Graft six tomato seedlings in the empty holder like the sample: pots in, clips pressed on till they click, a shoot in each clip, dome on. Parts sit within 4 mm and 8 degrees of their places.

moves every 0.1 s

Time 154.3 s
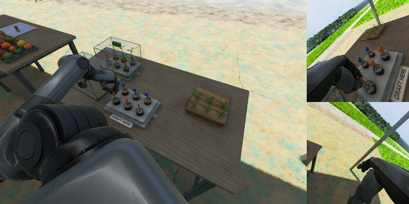C550 R637531243501600500578499562096t517487622i529606623m506607625r482607621e598532153 L448625374507600501416507447002t517463624i524443625m506446625r487458558e402586277 E552550

L498503498501501498500
L499504500
L501505502500500499500
L502505503
L502505503
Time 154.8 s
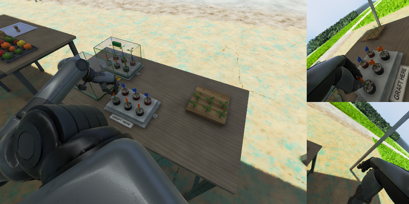C550 R637531243501600500578499562096t517487622i529606623m506607625r482607621e598532153 L448627374510599502416509447002t517463624i524443625m506446625r487458558e403588276 E552550

L500504501
L499504499
hold
hold
hold
L500501500t502490497i499509497m500503499
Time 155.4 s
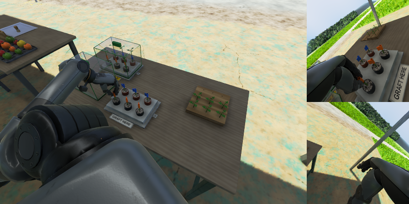C550 R637531243501600500578499562096t517487622i529606623m506607625r482607621e598532153 L448629374510599502416509447002t517463624i524443625m506446625r487458558e404588276 E552550

L500502499t502483494i499512495m500506497
L500503499t503481493i499513495r500499499
L500504500t503481493i499513495m500506497
L500506500i499513495
L500507500r500500499
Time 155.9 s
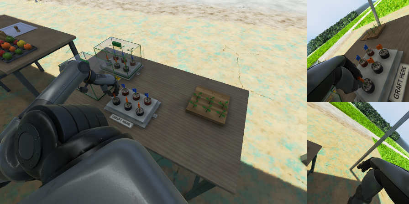C550 R637531243501600501578499562096t517487622i529606623m506607625r482607621e598532153 L448630374510599502416510447000t516462623i524443625m506447624r486457557e404589276 E552550

L500508500
L500509500
L500510500
L500509500
L500505500t503481493i499511496m500507496
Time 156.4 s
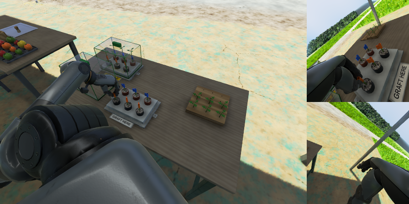C550 R637531243501600501578499562096t517487622i529606623m506607625r482607621e598533154 L448631375510599503416510447000t516461623i524443625m506447624r486457556e404589277 E552550

L499500500
L500497500
L500494500
L500493499t503484494i499510496m500506497
Lt503487496i499509497m500505498
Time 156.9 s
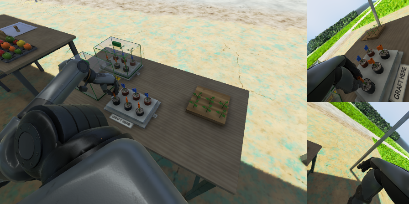C550 R637531243501600500578499562096t517487622i529606623m506607625r482607621e598532153 L448629374510599502416509447000t516461623i524443625m506447624r486457556e404588276 E552550

hold
hold
Lt502486495
hold
hold
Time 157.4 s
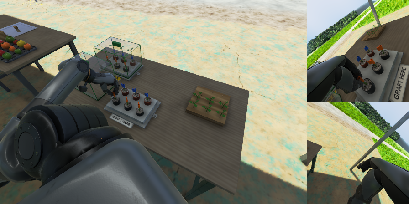C550 R637531243501600500578499562096t517487622i529606623m506607625r482607621e598532153 L448629374510599502416509447000t516462623i524442625m506447624r486457556e404588276 E552550

L500501500
L501502500
L501503500
L500503500
L500503500
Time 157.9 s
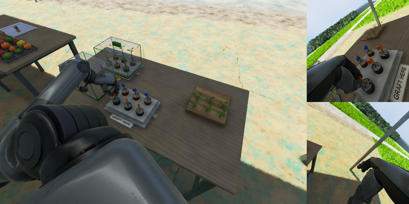C550 R637531243501600500578499562096t517487622i529606623m506607625r482607621e598532153 L448629374510599502416509447000t516461623i524442625m506447624r486457556e404589276 E552550

L500502500
L500501500
hold
hold
Lt501493498i500505499m500503499
Lt501500500i500501500m500501500
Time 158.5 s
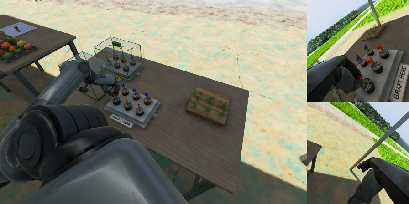C550 R637531243501600500578499562096t517487622i529606623m506607625r482607621e598532153 L448630374510599502416509447001t516462623i524442626m506447624r486457556e404589276 E552550

Lt500501500i500499500m500499500
Lt500502500i500498500m500498500
Lt500502500i500498500m500497500
Lt500502500i500497500m500497500
Lt500507500i501494499m500491500r500501504
Li500496499r500502506
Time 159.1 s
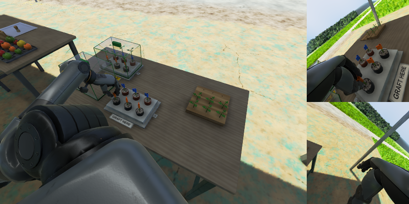C550 R637531243501600500578499562096t517487622i529606623m506607625r482607621e598532153 L448630374510599502416509447012t516467624i525437625m506440624r487458558e404589276 E552550

Lr500502508
hold
Lr500500504
hold
L500497500t501500500r500500502
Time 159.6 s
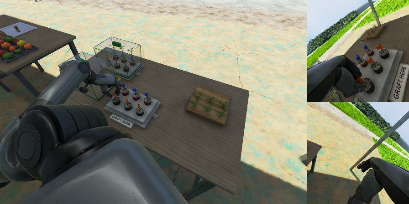C550 R637531243501600500578499562096t517487622i529606623m506607625r482607621e598532153 L448630374510599502416509447018t516471624i525436625m506436624r487459566e404589276 E552550

L500492500
L500488500
L500488500
L500491500
hold
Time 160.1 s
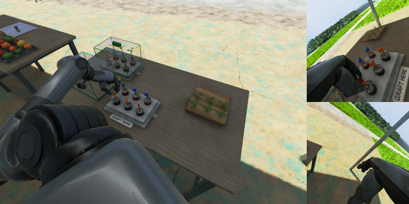C550 R637531243501600500578499562096t517487622i529606623m506607625r482607621e598532153 L448625374510600502416509447018t517471624i525436625m506436624r487460567e403587276 E552550

hold
hold
R500498500 L500498500
R500491500e500491500 L500491500e499490500
R500483500e500482500 L500483500e499481500
R500476500e501478501 L500476500e499477500
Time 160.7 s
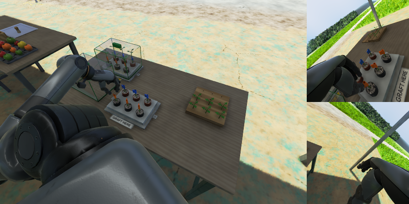C551 R637531243501600500578499562096t517487622i529606623m506607625r482607621e598531153 L448624374510599502416509447018t517471624i525436625m506436624r487460567e403586276 E552550

R500475500e502479503 L499475499e499478501
R500477500e501481502 L500477500e500479501
R500480500e500480500 L500479500e500479501
R500481500e499480499 L500481500e500480500
R500485500e498481497 L500486500e501482500
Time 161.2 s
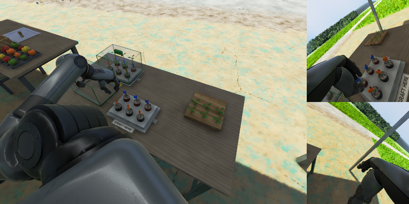C550 R637530242501600500578499562096t517487622i529606623m506607625r482607621e599532154 L448623374510599502416509447018t517471624i525436625m506436624r487460567e402586276 E552550

Re498487496 Le501489500
hold
hold
L500499500
hold
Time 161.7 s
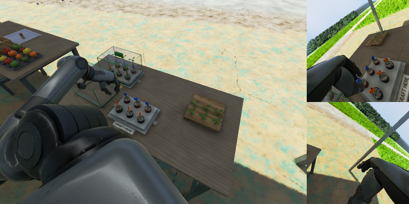C550 R637531243501600500578499562096t517487622i529606623m506607625r482607621e598532153 L448625374510599502416509447018t517471624i525436625m506436624r487460567e403587276 E552550

B498500499
B489500494
B474500486
L498499498500500500500 B461501479
B458501477
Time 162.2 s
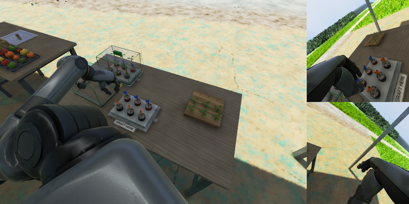C551 R637532243500600500578500562096t517487622i529606623m506607625r482607621e597532152 L448625374509600501416508447018t517471624i525435625m506436624r487460567e401586275 E552550

R494496493 B465501482
R499500500 B481500492
R506504508 B495500506
L507503507 B502500522
R507504508 B502500532
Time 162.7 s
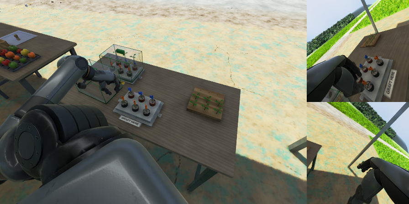C551 R637531242501600501578499562096t517487622i529606623m506607625r482607621e597532152 L448625374510600502415509447018t517471624i525435625m506436624r487460567e402587276 E552550

L498500499 B500500531
B499500516
R495496495 L496498497
hold
R506503501
